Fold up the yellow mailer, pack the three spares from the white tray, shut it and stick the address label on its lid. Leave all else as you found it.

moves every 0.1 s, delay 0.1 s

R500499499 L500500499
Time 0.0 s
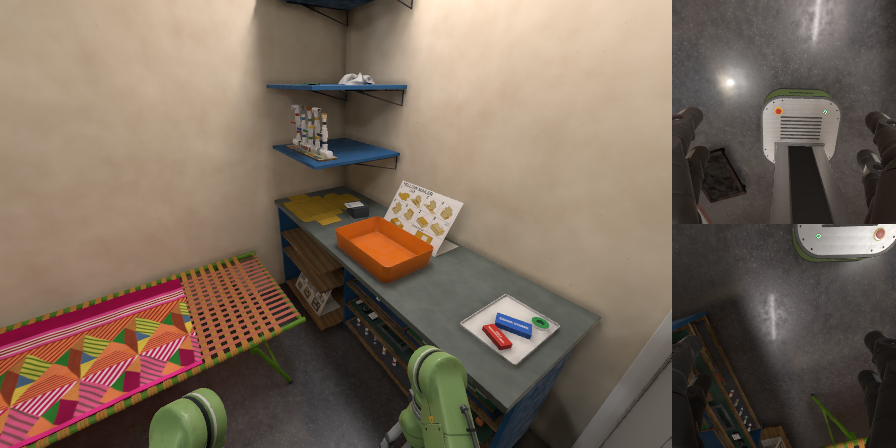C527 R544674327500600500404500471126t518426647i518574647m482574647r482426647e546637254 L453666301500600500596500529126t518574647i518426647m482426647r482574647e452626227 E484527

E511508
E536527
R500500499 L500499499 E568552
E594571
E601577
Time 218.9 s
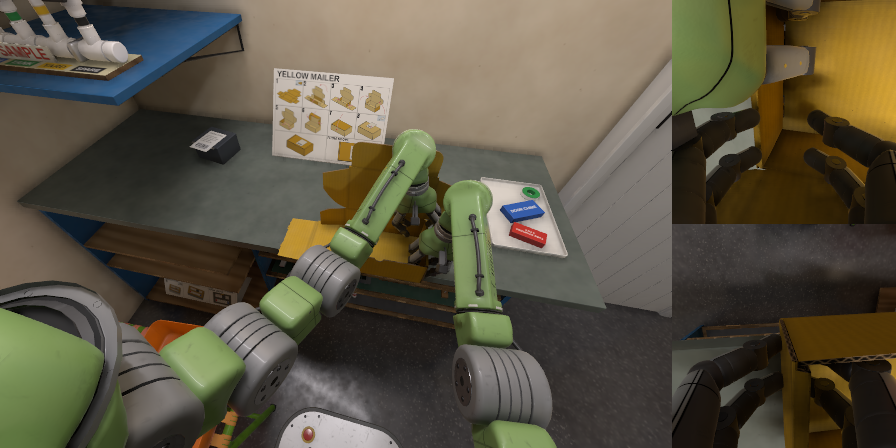C550 R559657346491600502403490520005t518493646i518514645m482514644r482493646e557609269 L555643367525597500405524521038t518526646i518473646m482473647r482526647e497608309 E514550

Ri500494498m500494498r500506498
Rt500501500i500495498m500494498r500505499
Rm500495498r500504499
Rm500495499
Lm500507498
Ri500496499
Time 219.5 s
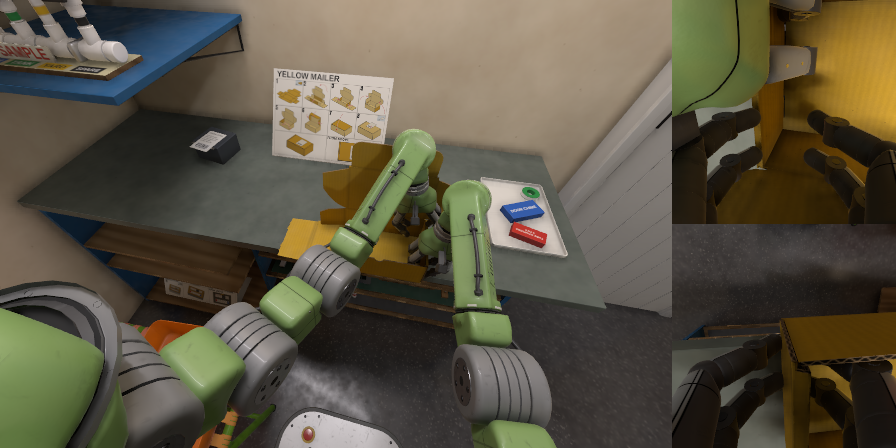C550 R559657346491600502403491520007t518492646i518515645m482515645r482493646e557609269 L555643367525597500405524521037t518526646i518473647m482474647r482526647e497607309 E514550

R500503499t500501500i500497499m500496499r500503499 Li500515498
R500501499i500499500m500499500r500501500 L494514500
R499500499500500500500t500499500i500501500m500501500r500499500
R499500499t500498500r500499500 L494513500
Rt500498500i500502500m500502500r500498500 L494511499
R498499501t500498500r500498500 L494510499m500506499
L495509499501500503500
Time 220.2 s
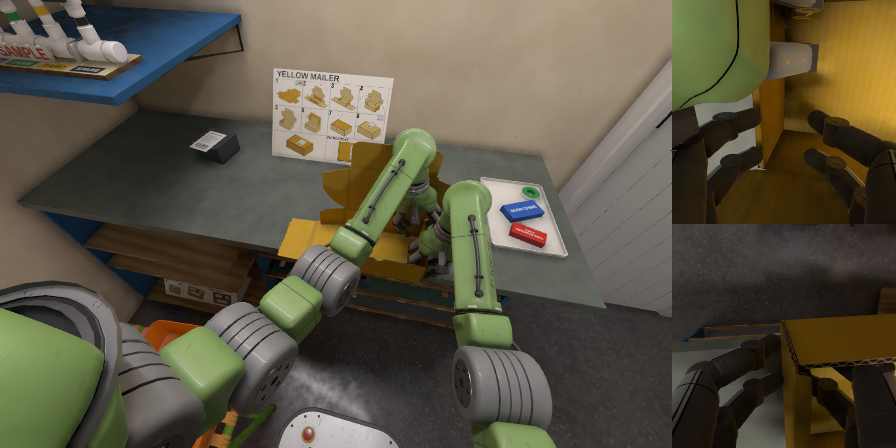C550 R558657345491600502403491520012t518490646i518518645m482518645r482491647e556609269 L555643367525597500405524521036t518526646i518474647m482474646r482526647e497607308 E514550

R498499500 L495507499
Ri500500499m500500499 L495506499
L496506499
L496505499
L496504499m500504499
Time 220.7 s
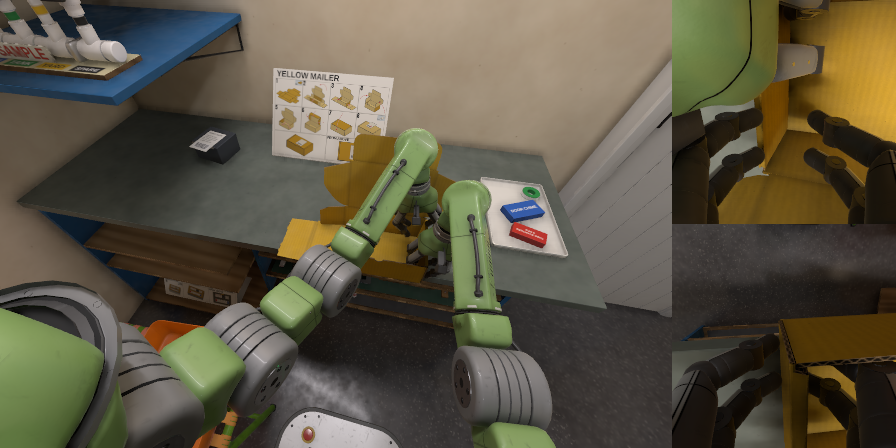C550 R558657345491600502403491520014t518489646i518519645m482519645r482490647e556608268 L555643367524597500405523521034t518526646i518476647m482477646r482526647e497607308 E514550

hold
L497504499i500511497m500501500
Ri500498500 L497503499i500510497
Rm500498500 Lm500499500
Li500509497m500498500
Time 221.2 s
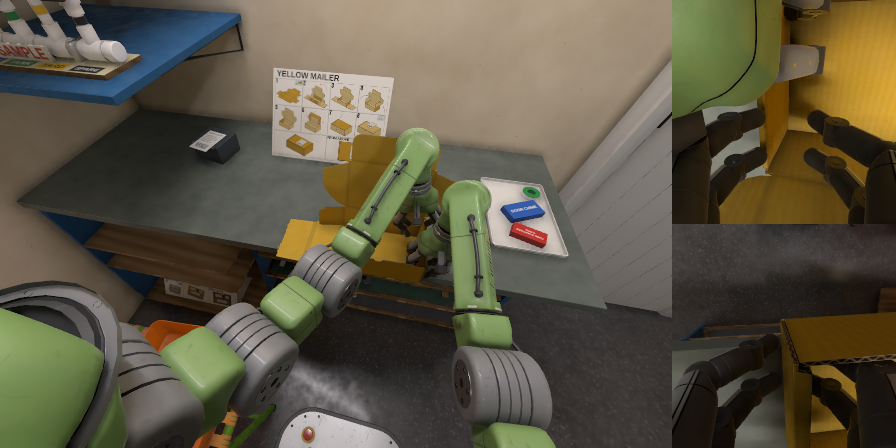C550 R558657345491600502403491520014t518489646i518519645m482519645r482490647e556608268 L555643367523597500405523521033t518526646i518477647m482478646r482526647e497607308 E514550

Li500508498m500497501
Rm500498499 Li500507498m500497501
Li500506498
Rm500498499 Li500505498
Ri500498499m500498499 Li500505499
R500500499 Li500504499
R501500499m500498499
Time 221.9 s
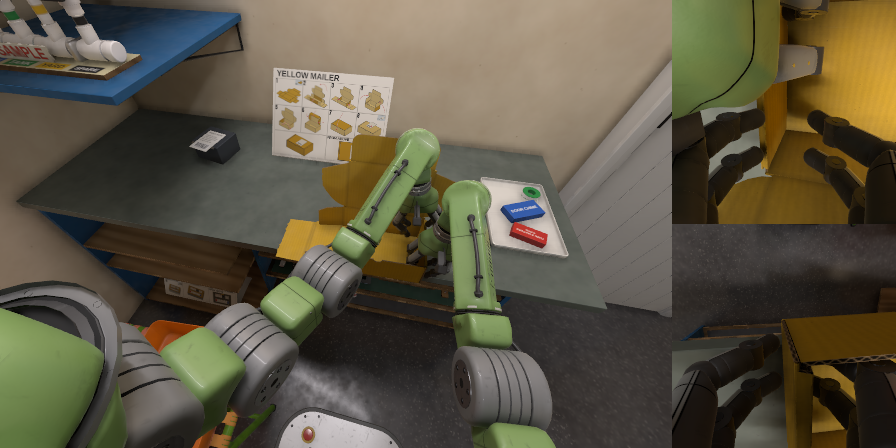C550 R558657345491600502403491520013t518489646i518518645m482518645r482490647e556609268 L555643366523597500405522521034t518526646i518477646m482475647r482526647e497607307 E514550

Li500504500
Li500503500
hold
Rm500498500 Li500503500
Ri500499500 Li500502500
L498501499
L497498499
L496497500500499501500i500501500
L495498500
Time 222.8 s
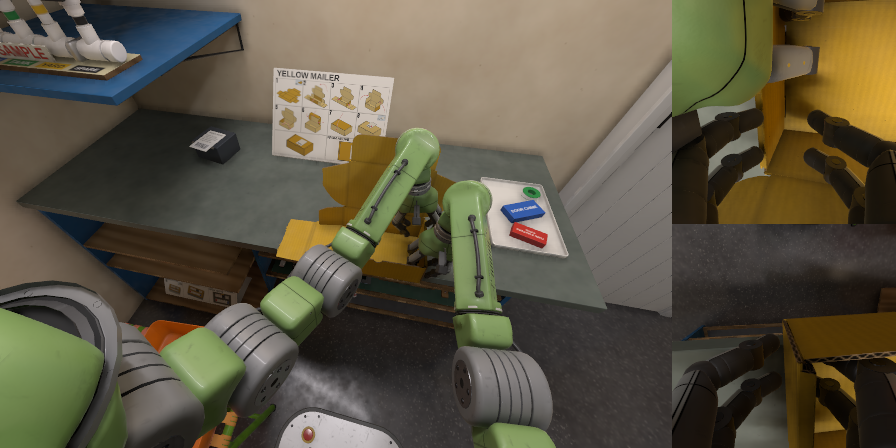C550 R559657345491600502403491520013t518489646i518518645m482518645r482490647e557609268 L555642366522597500405522520036t518526646i518475647m482475647r482526647e497607307 E514550

L495499500
L497501499
Rm500497499 L498503499
L499504499
L499506499
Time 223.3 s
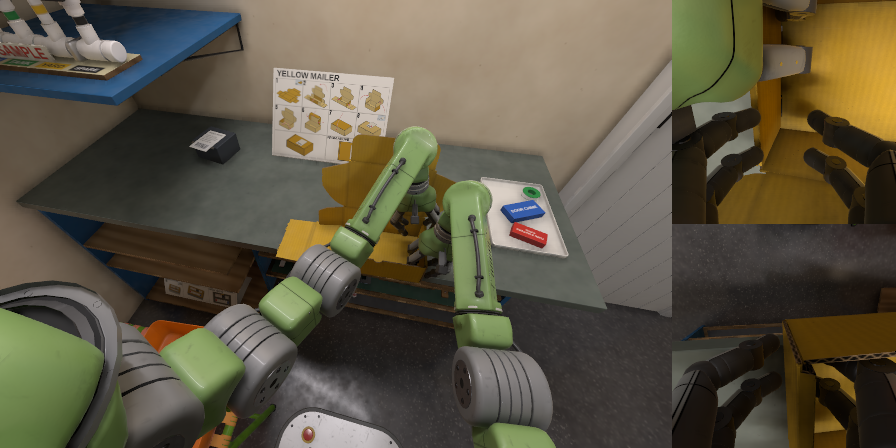C550 R559657345491600502403491520013t518489646i518518645m482518645r482490647e557609268 L554642367522597501404522520037t518526646i518473647m482475647r482526647e497607308 E514550

Ri500498500 L499508499i500504500
L498508499i500504500
L498508499
hold
Li500505501
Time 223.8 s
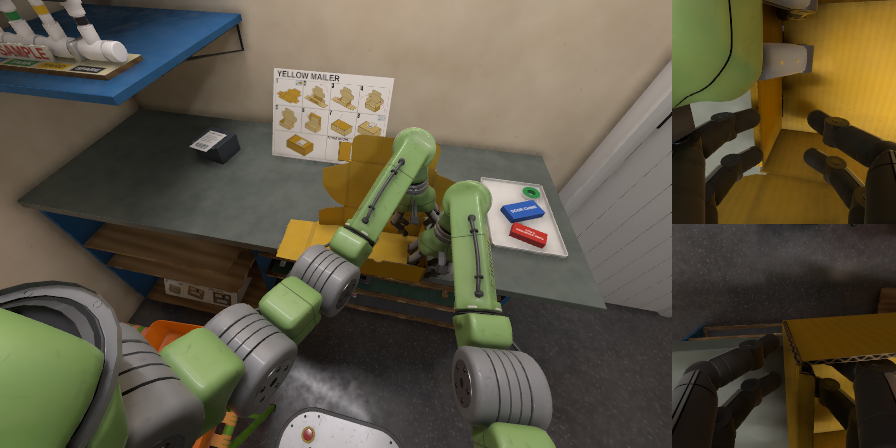C550 R559657345491600502403491520012t518489646i518517645m482518645r482490647e557609268 L554642367524597500405523520037t518526646i518473646m482474647r482526647e497607308 E514550

hold
L498508499
L498510499m500499499
Ri500499499 L498511499i500506501
L497512499501500502500
L497512499m500501500
L497513499
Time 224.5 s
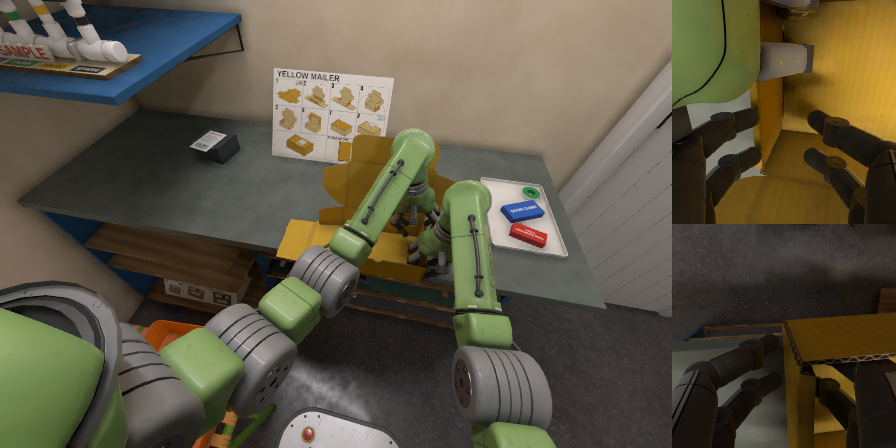C550 R559657345491600502403491520013t518489646i518518645m482518645r482490647e557609269 L554643368524597500405524520038t518526646i518472646m482473646r482526647e497608308 E514550

L497514499i500508501
Lm500502501
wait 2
Rt500504500i500504502m500503502r500505500 Li500509501
Rm500504502
Rt500504501r500505500 Lm500502500
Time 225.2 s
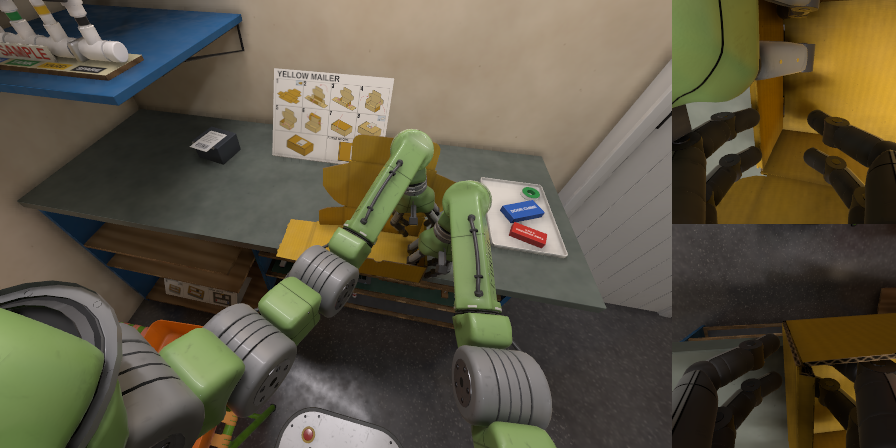C550 R559657346491600502403491520012t518491646i518520646m482520646r482492647e557609269 L554643368525597500405525520038t518526646i518473647m482473647r482526647e497608309 E514550

Rt500499500i500499500m500499500r500501499 Li500509500
Rt500502498i500494498m500493498r500505497 L497514499
Rt500506496i500488496m500487496r500510495 Li500509500m500502499
Rt500507497i500487496m500486496r500511495 Li500509500
Ri500490497r500510495
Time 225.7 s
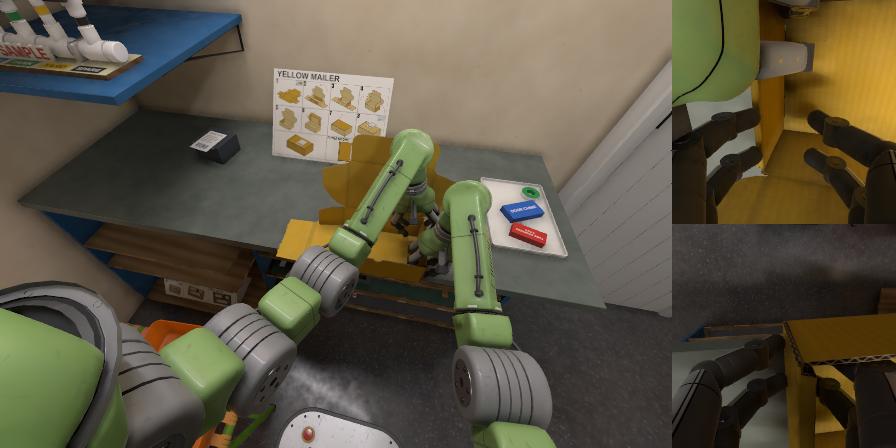C550 R559658346491600502403491520006t518496645i518517645m482518646r482497645e557609269 L555643368525597500405525520037t518526646i518473646m482474646r482526647e496608309 E514550

Lm500502500
Rm500490496r500510495
Li500509500
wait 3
Li500510501
R500499501
R500499502
hold
hold
L496511499t500495500i500504500m500501500r500495500
L496508499i500502500
L497504499t500495500i500502500m500501500r500495500
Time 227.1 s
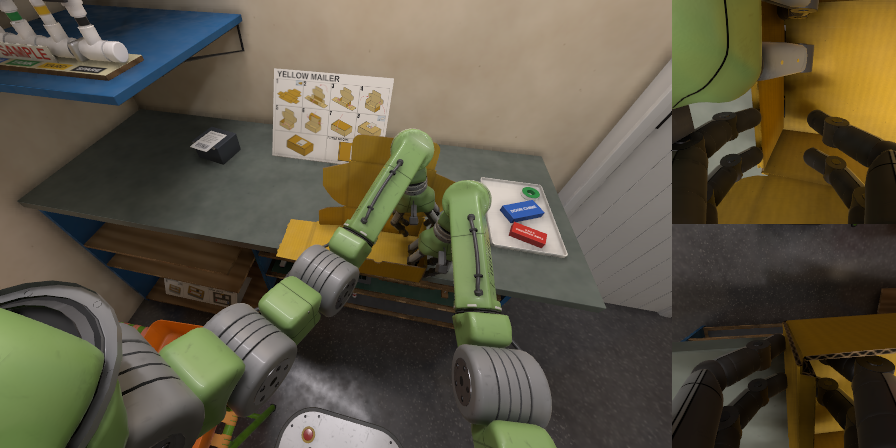C550 R559657346491600502403491520005t519496645i518517645m482517646r482497645e557609269 L554643368525597500405524520035t518524646i518473647m482473647r482524647e496607309 E514550

L498501499t500498499i500508498m500507498r500496498
L498497498t500497498i500512497m500511497r500494497
L495494498500500500500r500495498
L487496498496501493500i500510498
R499499498 L480501497493501485500e473517503
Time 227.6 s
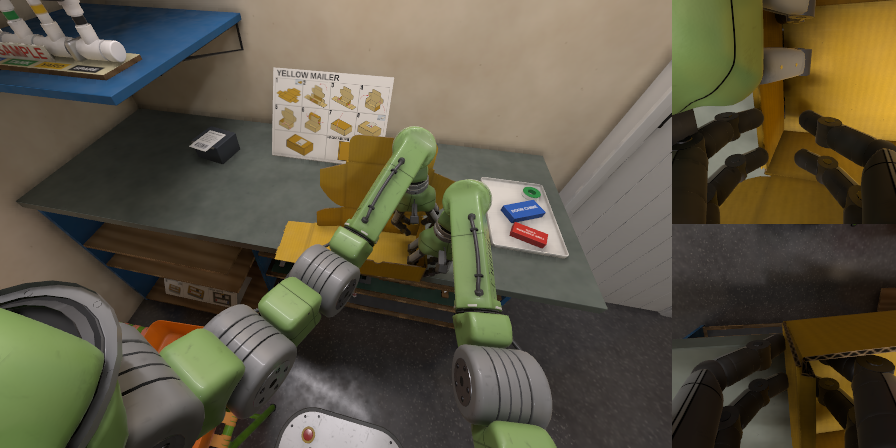C550 R558657345491600502403491520005t518495645i518516645m482518646r482497645e556608268 L553641367524597499405524520023t518519645i518480645m482482644r482516644e494608308 E514550

L482507496493500480500t500497500i500506499m500504499r500496499
L489514496494500478500t500502502i500497502m500497502r500505502
L496518495494501478500t500499500i500503500m500503500r500497500
L499521494495501479500t500503501i500495502m500496502r500505502
L504523494496500483500
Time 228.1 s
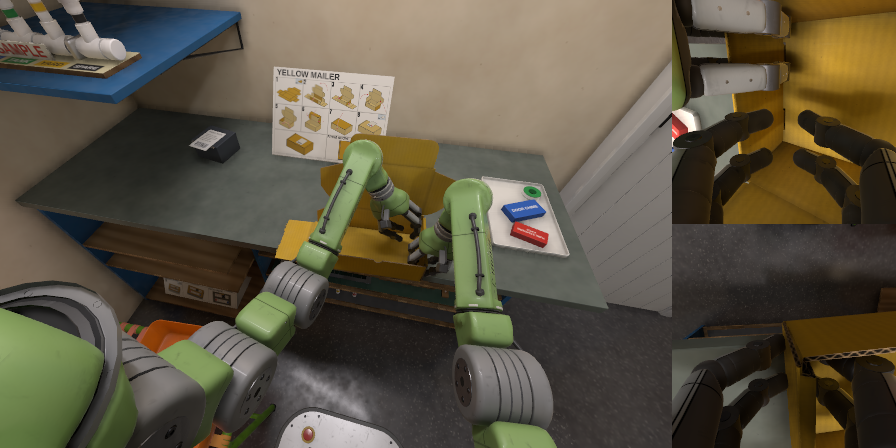C550 R559656345491600502403491520005t518495645i518517645m482518646r482497645e557608268 L548647365557581488421559516018t518518645i518484645m482484645r482515645e480621304 E514550

L508523494498499487500t500502501
L510519495499500492500m500498501
L509514496499500496500
L506508497
L503505498
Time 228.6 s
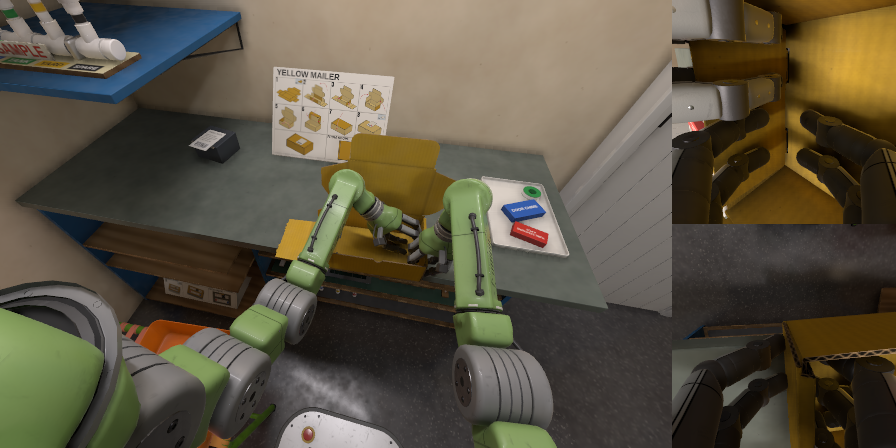C550 R559657345491600502403491521005t518496645i518517645m482517645r482496645e557608268 L553657362570570486432572513024t518520646i518480646m482480647r482519646e478626301 E514550

L502503498
L502504498
L502504498r500502501
Lr500503501
Lr500504502
Lr500505502
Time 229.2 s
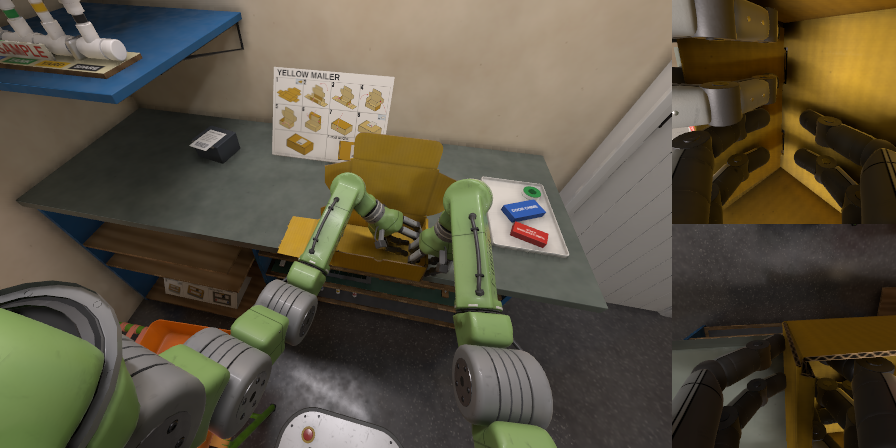C550 R559657345491600502403491521005t518495645i518516645m482517645r482496645e557608268 L553657363571570486432572514023t518520646i518481646m482480647r482517646e478626301 E514550

Rt500504498i500494498m500494498r500509496 Lt500500501i500499501r500506502
Rt500501499i500498499m500498499r500503498 L502504498500500502500
Rt500499500i500501500m500501500r500499500 L502505498500500503500r500506501
Rt500499500i500501500m500501500r500499500 L502505498500500503500t500501500r500507501
Rt500498500i500502500m500502500r500499500 Lt500502500i500497500
R496497501499500498500t500498500i500503500m500503500r500498500 Lr500508502
R492492503499500496500t500493500i500506500m500506500r500493500 Lt500503501i500496501r500509502
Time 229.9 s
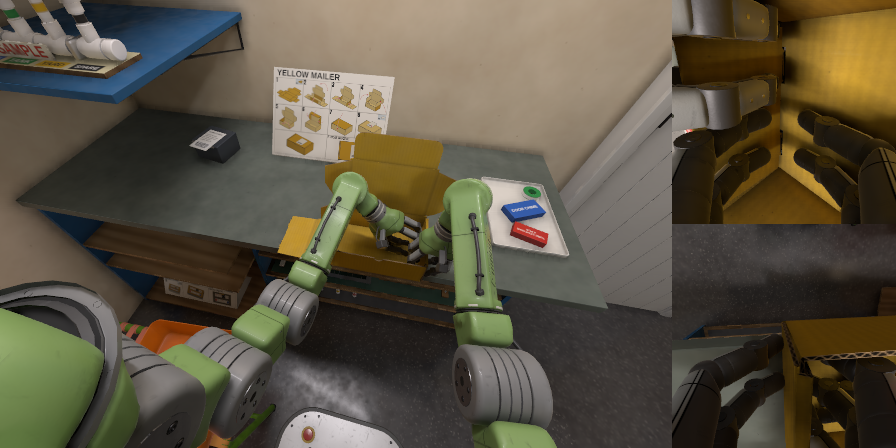C550 R559656345491600502403491521010t518492646i518518645m482518645r482493646e557608269 L553657363569571487430570514020t518518646i518482646m482481646r482517646e479626302 E514550

R492481503499500495500t500483500i500511501m500512501r500483500 Lm500498500r500510502
R495469501500500495500t500483500m500509501r500483499 Lt500503501i500495501r500510502
R499461500505501498500t500488500i500505501m500505501r500486499 Lt500504501i500495501m500497501r500511502
R504461498509503503500t500498500i500500501m500500501r500496500e503496491 Le501499500
R512470500507510510500t500503500i500497500m500497500r500502500e511498496 Li500494501r500512502
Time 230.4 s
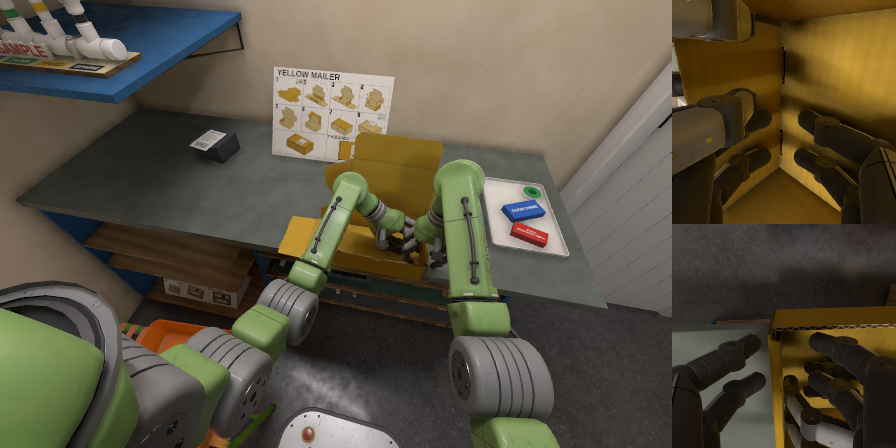C550 R556642347497600506402496522041t518472646i518529646m482529647r482472646e556602268 L554657363569571487430570514021t518518646i518482646m482481646r482517646e479625301 E514550

R518483502501518516500i500496500m500496500e517494505 Lt500505501m500497501
R522492504497522519500i500496500m500496500 Lr500513502
R522494504497522519500e521493505 Li500493502m500496501
R521495503498522519500i500499500e520497503 Lr500513502
R521495503497523519500e520497501 Li500492502e501503500
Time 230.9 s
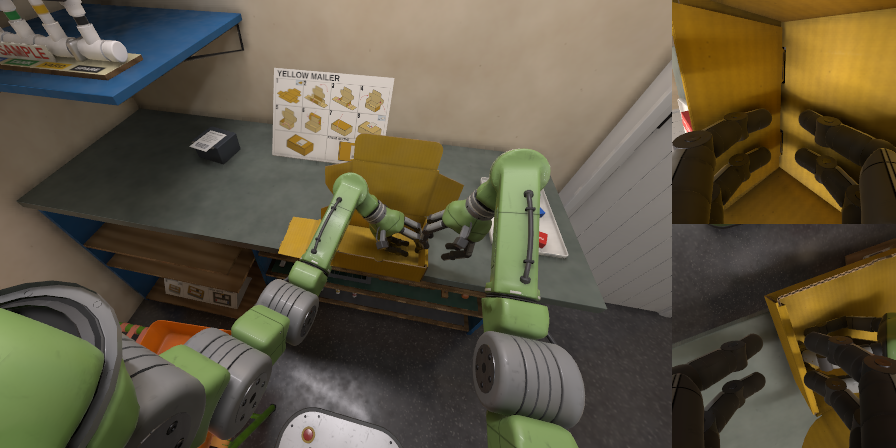C550 R565635348472595512421470553033t518476646i518524647m482524647r482475646e565600270 L553658363569571487430570514021t518519646i518482646m482481647r482518646e479625301 E514550

R520496504495523520500 Lt500505502m500496501r500514502
R520496506493522520500 Li500492501m500495501
R519496509489521520500
R518497511486521521500e525489519 Lt501506502r500515502e501499500
R516498515486520521500e525499520 Li500491501e501498500
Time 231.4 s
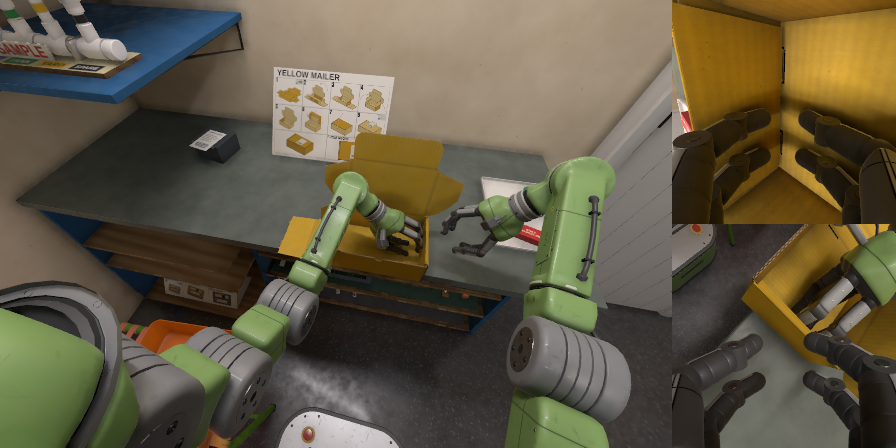C550 R575632352445582516464459584033t518476646i518524647m482524647r482475646e577593275 L553657363569572487430570514021t518519646i518481647m482481647r482518646e479625302 E514550

R515499517488519521500e525506518 Lr500515502e501498500
R514499518490518520500e523508516 Lt500506502e501498500
R514500519490518520500
R513500520490518521500 Lt500507501i500491502m500495500
R513500520490519521500
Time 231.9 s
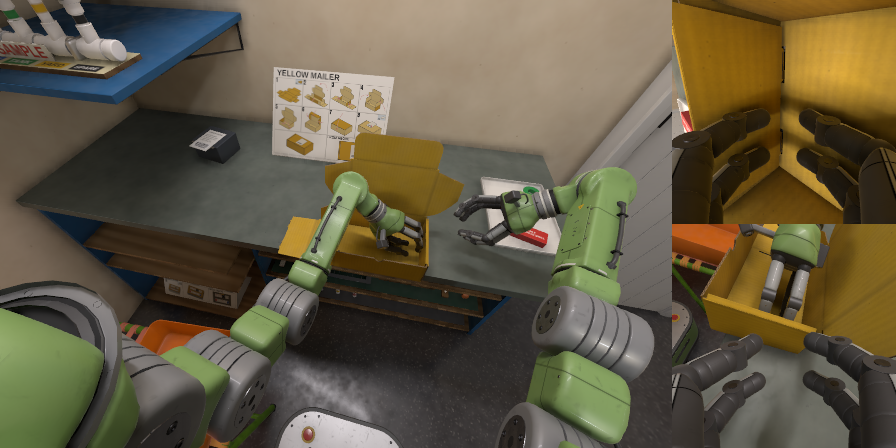C550 R582631362423560522508475596033t518476646i518524647m482524647r482475646e589593284 L553657363569572487430570514022t519519647i518481646m482480647r482519647e479625301 E514550

R512500520490519521500 Lr500515502
R510501520490517520500 Lt499507502m500495501
R499502519494509515500
R487503517498501509500
R477504513500498504500
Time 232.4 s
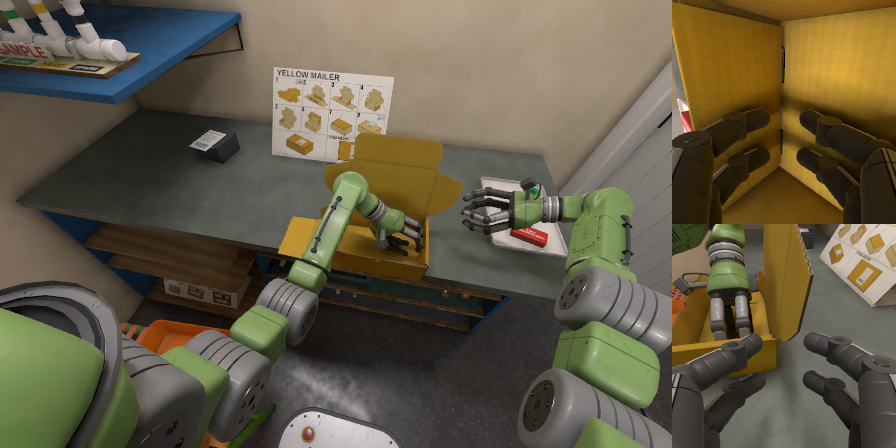C550 R585631373413536534536499593033t518476646i518524647m482524647r482476646e596591291 L553657363569572487430570514023t519520646i518481647m482480646r482519647e479625301 E514550

R472504508
R470505505
R470505504
R471505505500499500500
R473504505
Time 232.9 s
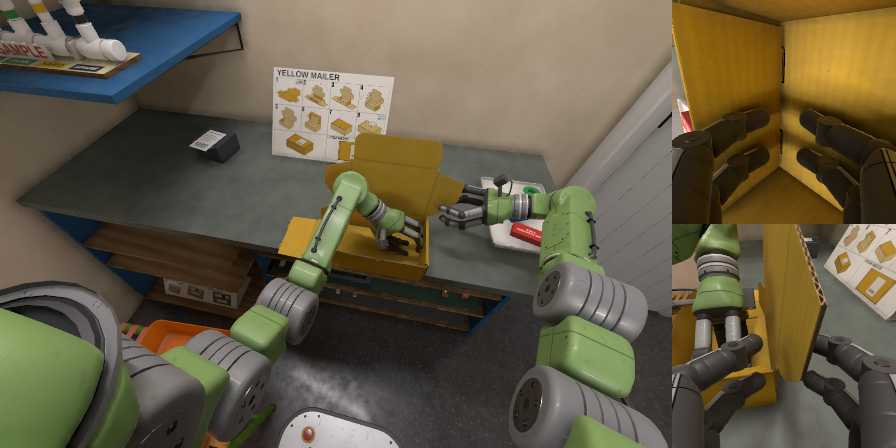C550 R569634378412534532534500594033t518476646i518524647m482524647r482476646e587595292 L553657363569572487430570514023t518520646i518480647m482480646r482519647e479625302 E514550

R483502502 Lm500495501
R494501500 Li500491501m500495501
Re498524496 Lm500495502e500505500
Re498523496
hold
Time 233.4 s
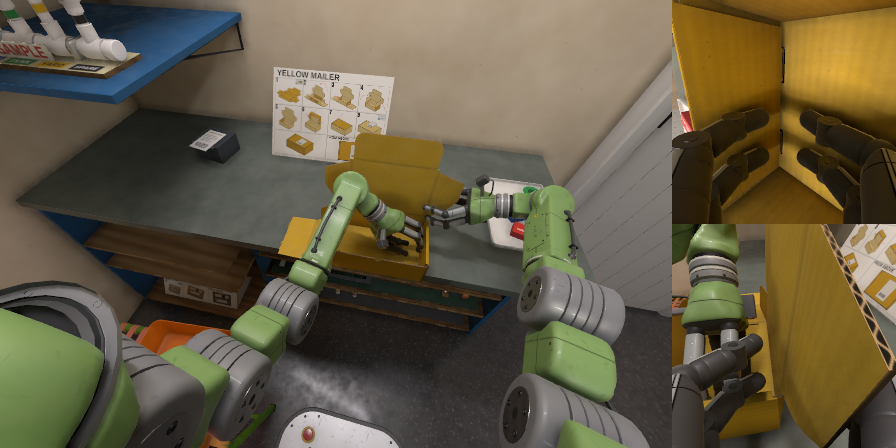C550 R564634379412534532534500594033t518476646i518524647m482524647r482476646e585596292 L553657363569572487430570514024t518520646i518480647m482479647r482520647e479626302 E514550

Lt500507502m500496501
hold
Re497524496
R500499498 Li500492502
Re497524495
R500500498 Lm500497500
hold
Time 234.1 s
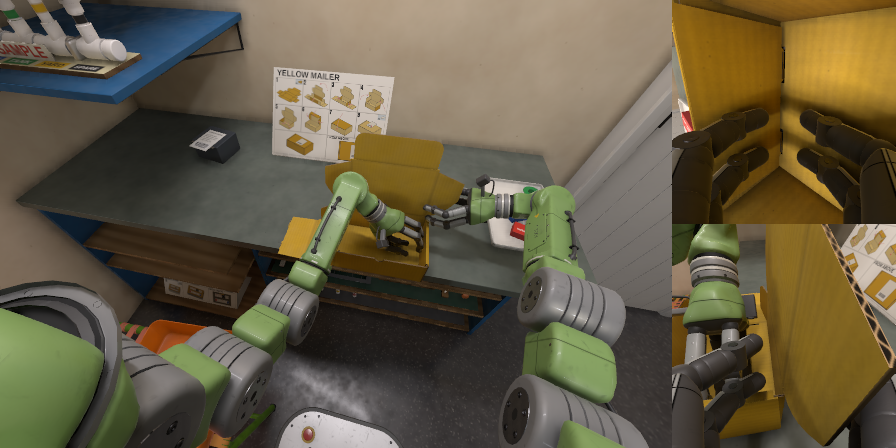C550 R564634378412534532534500594033t518476646i518524647m482524647r482476646e585597291 L553657363569571487430570514024t518520646i518480647m482480647r482520647e479626302 E514550

hold
hold
R499500494500499500500 Lt500507503i500493501r500515503
R498501488500498500500e498508493
R497502487500498500500e497511492 Lm500497500
R497502490500498500500e498509495 Lt500507502r500514502
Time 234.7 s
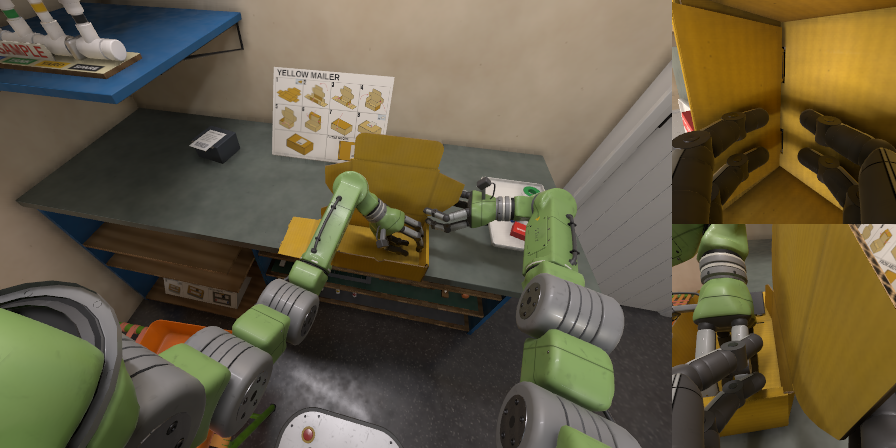C550 R564634375411534530532500595034t518476646i518525647m482524647r482476646e584599288 L553657363569572487430570514025t518520647i518479647m482479647r482521647e479626302 E514550

R498503494e499507499 Le501500500
R499505497e500507501 Lt500507501
R499505498i500497499m500496499e500507501 Lr500513502e501501500
R499504498e500506501 Lm500498501e501500500
R499504499i500495499m500495498e500504502 Li500494500e501498500
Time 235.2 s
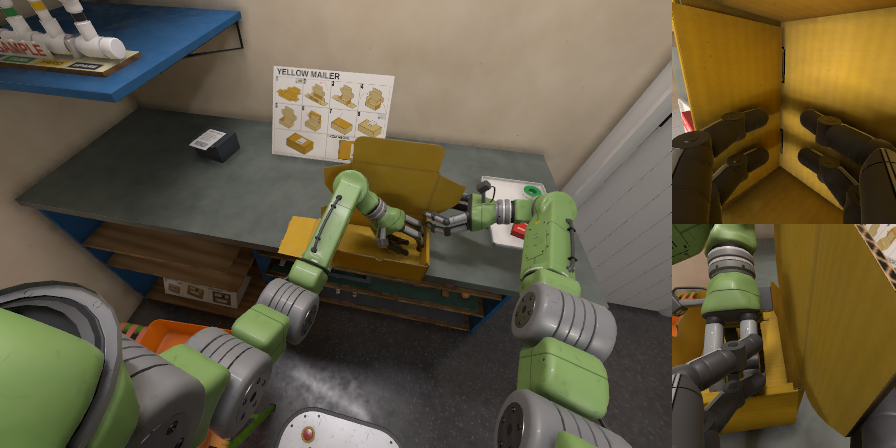C550 R563635373411534530531500595035t518476646i518527647m482527647r482476646e584602287 L553656363569572487430570514025t518520647i518479647m482479646r482521647e479625302 E514550

R499505499m500494498 Lt500506501
R499504499i500495499
R498504498i500495499m500494499 Li500494501r500512501
Ri500495499m500494499 Lt500505501
Ri500494499m500493499r500501501 Lm500499500
R499503498
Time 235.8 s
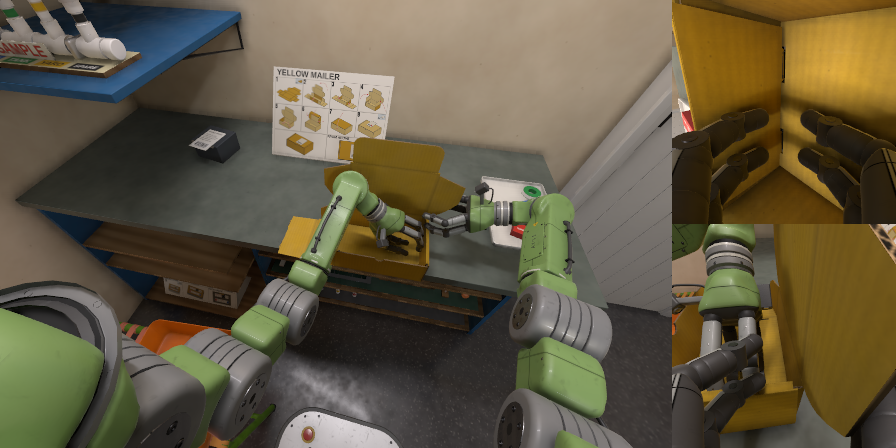C550 R563637374411534530531500595034t518476646i518525647m482526646r482476646e584603288 L553657363569571487430570514025t518521646i518480646m482479647r482521647e479625302 E514550

Rm500493499
Rm500493499
R498504498 Lr500511502
R498505497 Lt500504502i500494502
R498506497
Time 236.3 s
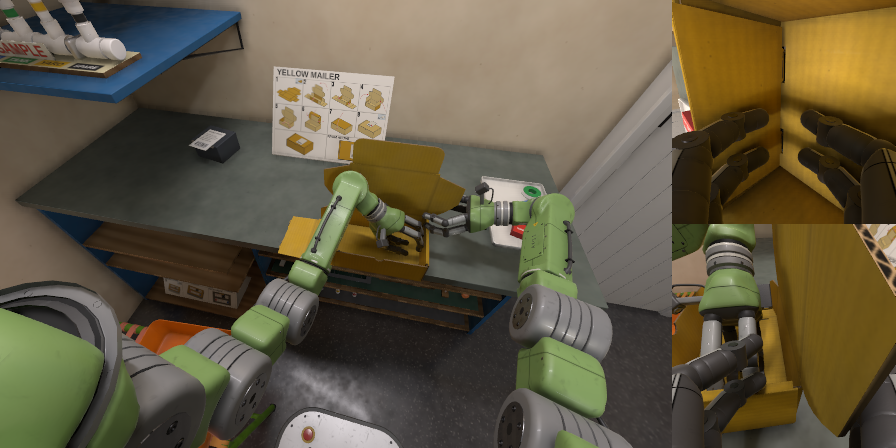C550 R563637374411534530531500595032t518476646i518523647m482524647r482476647e584604288 L553657363569571487430570514025t518521646i518480646m482480647r482521647e479625302 E514550

R498507497 Li500495502
R498507497m500494499 Lt500504501
Ri500498500 Lm500499501
Rr500499500 Lr500510502
Ri500499500
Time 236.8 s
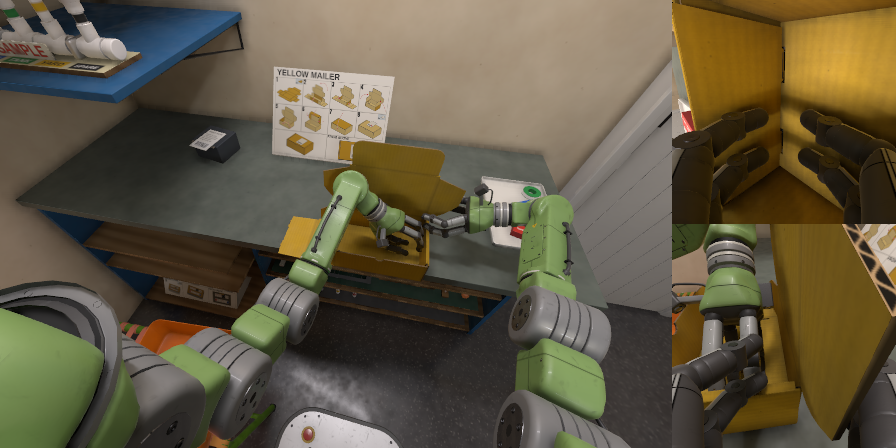C550 R563637374411534530532500595030t518476646i518522646m482523647r482477646e584604288 L553657363569572487430570514025t518520647i518479647m482479647r482521647e479625302 E514550

Rm500495499r500498500 Lt500503501
R499505498i500500499 Li500496500m500500499r500510501
R500503498i500501500
R500501498m500496499r500498501 L501506497499500500500t500503500
R500499498r500497501 L501506497499500499500r500510501
R500498498 L501506497499500499500i500496500
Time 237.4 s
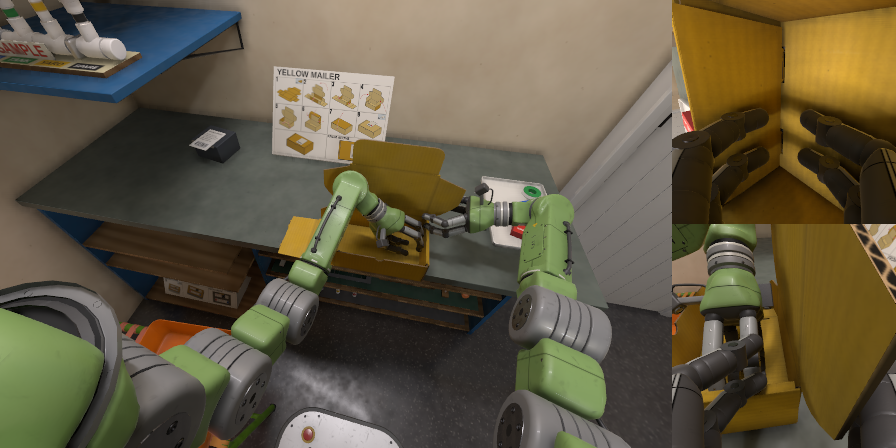C550 R563637373411534529531500595032t518476646i518523646m482524647r482477646e583604287 L553657363569571487431570514025t518520646i518480647m482480646r482520646e479625301 E514550

Ri500501500 L500506497499500498500r500509502
Lt500499500i500503499m500503499r500501500
L501506498498500499500t500494499i500509498m500509498r500493498
Lt500490497i500515495m500514495r500487495
Rm500496499 Li500512496m500512496r500490497
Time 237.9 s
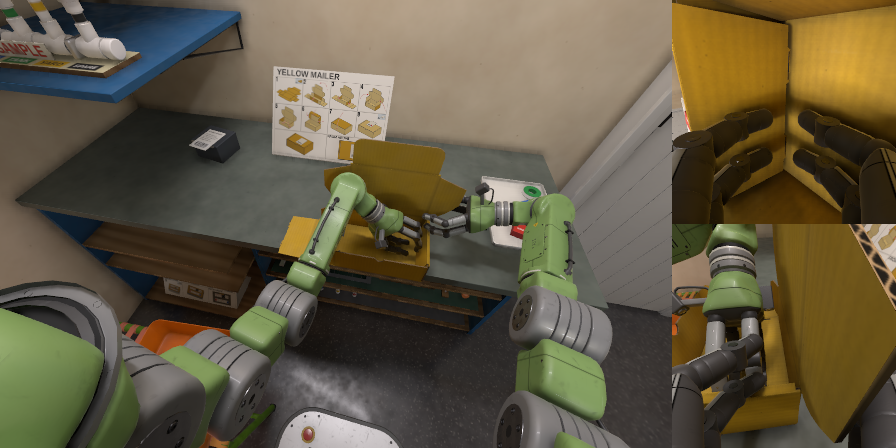C550 R563637373411534529531500595033t518476646i518524647m482523646r482475647e583603287 L553658363570570487432572513006t518513644i518491643m482490643r482509642e478626301 E514550

Lt500505502i500491504m500492503r500510504
Rm500497499 Li500484506r500516506
R498499498m500498499r500501500 L499500498i500482505m500487504r500518505
R498499498 Lt500505501i500486503m500491502r500517504
R498499498r500501500 Lt500505501i500489502m500496501r500516503
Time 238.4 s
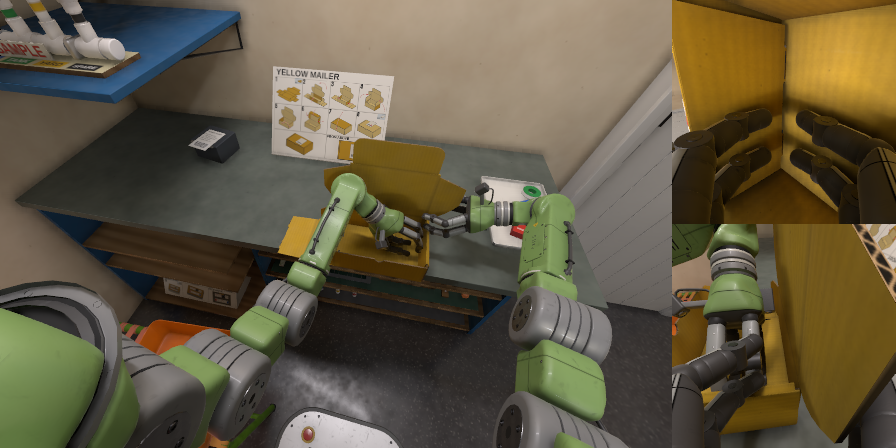C550 R563636373411534529531500595033t518476646i518524647m482524646r482475647e583604287 L553657363571569487432572514020t518517646i518481647m482480647r482514646e478626301 E514550

Rr500501500 Lt500505501r500517503
Lt500505501r500518503
Lt500505501m500498500r500518503
Lt500505501r500519503
Lt500505502r500519503
R499500499i500499500 Lt500506502r500520503
R499501499m500496500 Li500491501
R499502499 Lr500520502
R499504499
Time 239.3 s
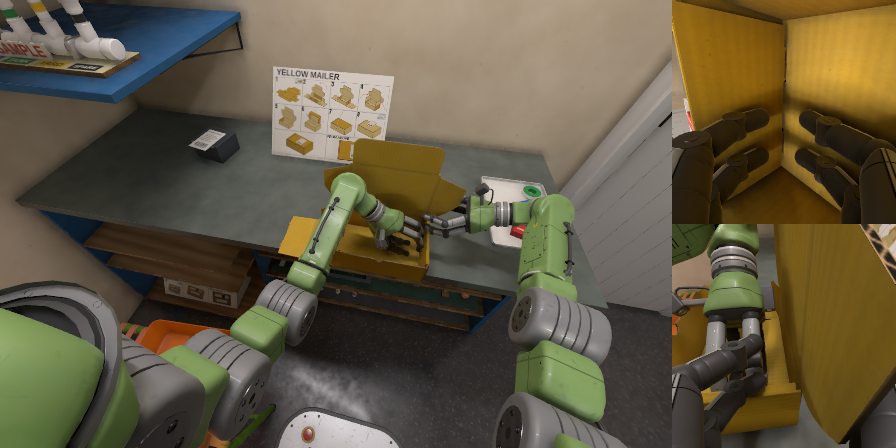C550 R563637373411534529531500595033t518476646i518524647m482524647r482476647e583604287 L554657363571569487432572514024t518519646i518480646m482479647r482518647e478626301 E514550

R499505499
R499505499r500501499 Li500491502r500519502
Lm500500501
Rm500497499 Li500492502m500501500
R500505498 Li500493502
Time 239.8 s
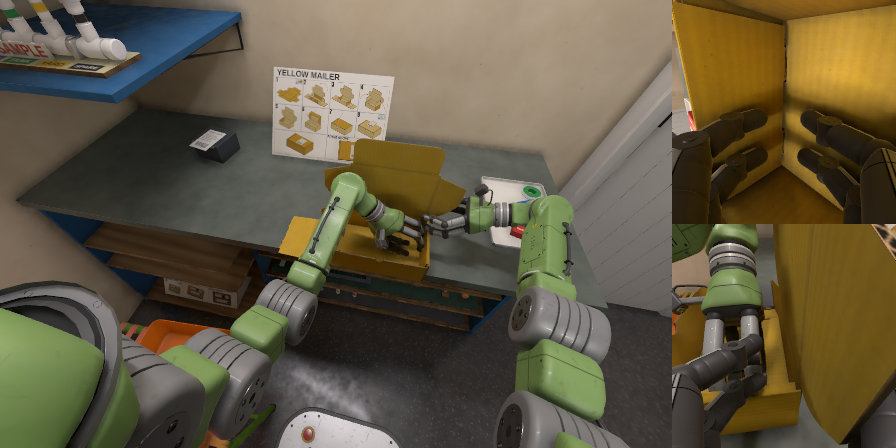C550 R563637373411534530531500595033t518476646i518524647m482524647r482476646e583604287 L554657363571569487432572514026t518521647i518478647m482479647r482520647e478626302 E514550

hold
Rr500501500
Li500494501m500501500
R500502499
R500500499 Li500495501
R500497498 L499506498499500501500t500503501r500517501
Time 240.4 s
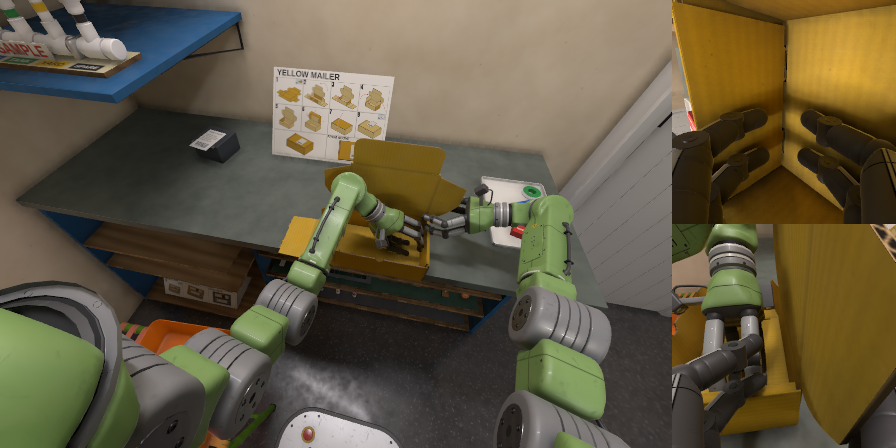C550 R563637373411534529531500595033t518476646i518524647m482524647r482476646e583604287 L554657363571569487432572514026t518521647i518479647m482480647r482520647e478626302 E514550

R500495498 L499506498499500502500
R501496499 Li500495501
R502497499 Li500496501r500516502
R501500498
hold
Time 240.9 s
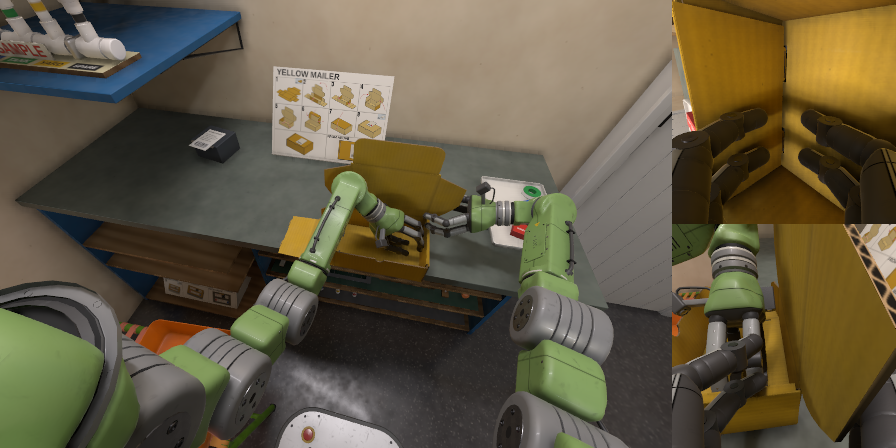C550 R563636373411534529531500595033t518476646i518524647m482524647r482476646e583603287 L554656363570570486432572515026t518521647i518479647m482480647r482521647e479625302 E514550

R500501499 Lt500502501i500497501r500515502
hold
Lr500514502
Lt500502500
Li500498501
R499499499m500496499 L500507498500499503500r500513502
R500498499 L500507498500499504500
Lt500501501
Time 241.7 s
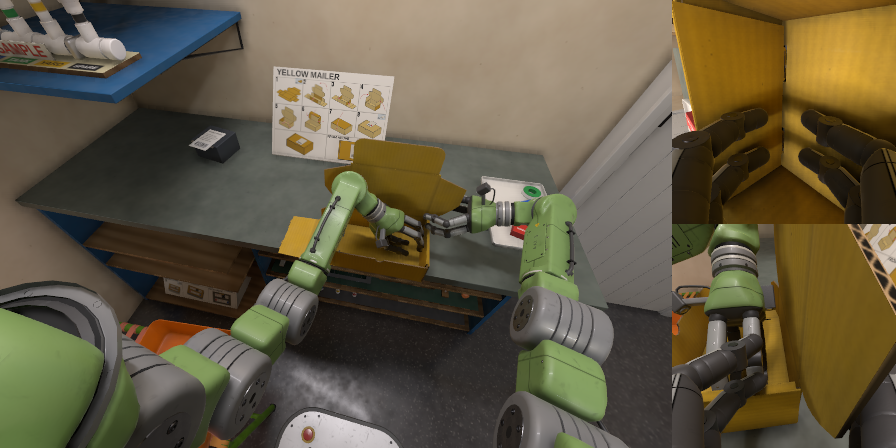C550 R563636373411534529531500595033t518476646i518524647m482524647r482476646e583603287 L554657363569571487430570515025t519521647i518480647m482480647r482521647e479625301 E514550

hold
Lr500512503
R500500499 Lt500502500i500497500
hold
Lr500512502
R500500499
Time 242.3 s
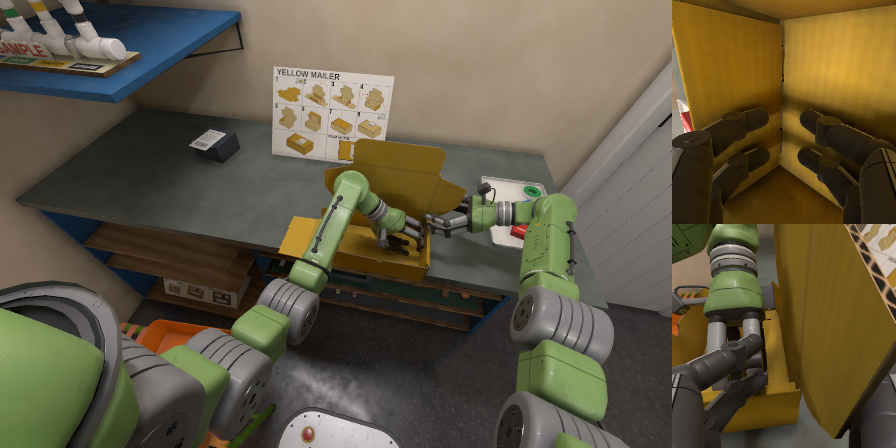C550 R564636373411534529531500595033t518476646i518524647m482524647r482476646e584603287 L554657363568572487430569515024t519520646i518480647m482480647r482520647e479625301 E514550

hold
Ri500499499
R499501499
R499503499
R498504499i500499500m500496498 Li500498501
R498504499
R497505499m500496499r500499501 Li500498500r500512501
R497506499
